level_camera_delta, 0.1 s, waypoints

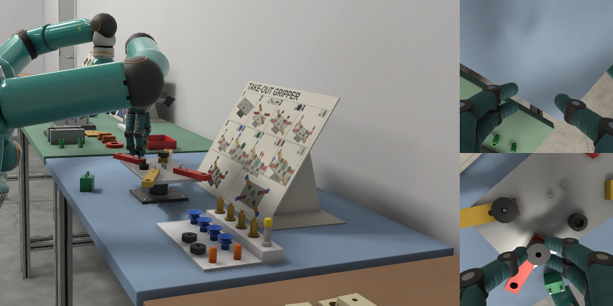R -202 262 1369, 1 100 -2, -16 -2 -99, 18, tips 0 -17 144, 12 17 146, -12 18 146. L -354 212 1671, 0 100 0, -57 0 -82, 41, tips 0 30 145, 12 -29 146, -12 -29 146. Base. Camera 1217, 1 19 98, 100 -5 0

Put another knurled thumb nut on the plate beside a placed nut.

R500504500500500501486t500510496i500492498m500492498 L501500499500500500499t500500500i500500500m500501500 B501500500
